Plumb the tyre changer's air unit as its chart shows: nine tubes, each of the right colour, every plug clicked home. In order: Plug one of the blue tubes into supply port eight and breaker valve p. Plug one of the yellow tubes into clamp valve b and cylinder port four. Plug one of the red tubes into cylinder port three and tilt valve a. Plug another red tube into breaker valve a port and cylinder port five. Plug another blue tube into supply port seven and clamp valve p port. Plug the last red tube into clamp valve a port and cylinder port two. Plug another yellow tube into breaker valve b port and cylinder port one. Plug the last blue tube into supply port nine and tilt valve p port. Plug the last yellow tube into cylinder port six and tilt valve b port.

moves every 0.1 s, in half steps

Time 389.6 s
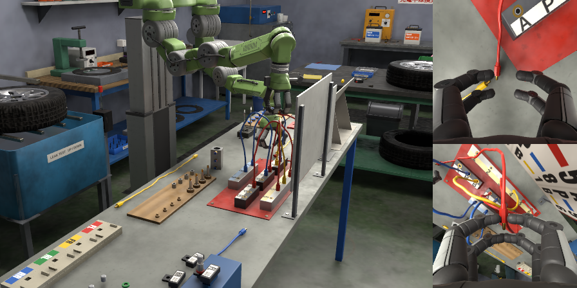C520 R554608635497600499533500405009t519487631i518512630m482504630r482493630e496564683 L561670714508599485411500453032t518525630i518477630m482477630r482523630e509605786

R522472540496470509500i504487492 L492482525t500498500i500503500m500503500r500497501
R521470542496470509500i504487492 L492482525498502500500t500498500r500498501
R520472539494470509500i504487492 L490484526t500497500
R520472539494470509500i504487492 L488486526500502500500t500495498i500510496m500510496r500490496
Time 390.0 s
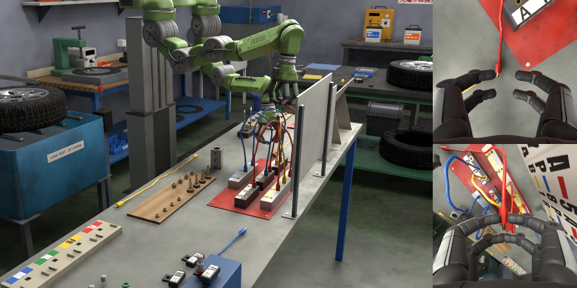C520 R558603641492600495551500414009t519487631i518512630m482504630r482493630e501560688 L559667719508598484411500454029t518523630i518478631m482478630r482522631e506605790

R518470539493472511500i504487492 L488488526500504500500t500488494i500519490m500519490r500481490
R518470539493472511500i504487492 L488488526498504500500t500499499i500503499m500503499r500497499
R518472537492470508500i504487492 L488490526498504500500t500503502i500493503m500493503r500507503
R516470536492470508500i504487492 L486490526498504500500m500488506
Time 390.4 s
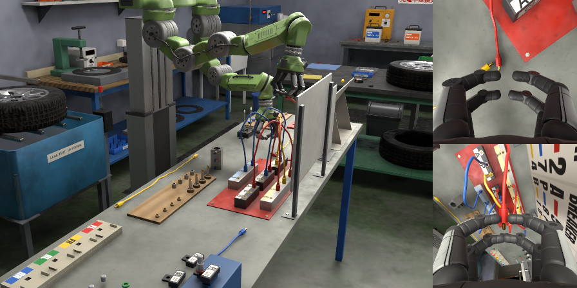C520 R563597649486598486570500429009t519487631i518512630m482504630r482493630e505556694 L556664724508598483410500457020t518520629i518484629m482483629r482517629e503606795

R514470538490472510500i504487492 L486490528498504500500t500503502i500492503
R514470538490472508500t499509493i504487492 L486492528498504498500
R514472536490472508500i504487492 L486494526498506498500
R513470536488472508500i504487492 L484494525500506500500
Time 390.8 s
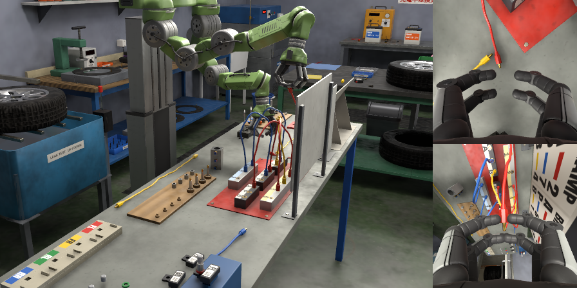C520 R566591656484596477582500443009t518487631i518512630m482504630r482493630e508555700 L554663729509598481408501460027t518521630i518479630m482479630r482521630e499607801

R513472536486472507500t500509494i504487492 L484494525498504500500
R511472535486472507500t501509494i504487492 L484494525498506500500
R508470537486472507500i504487492 L484494525498506500500
R508470537486472507500i504487492e504502536 L484496525498506500500
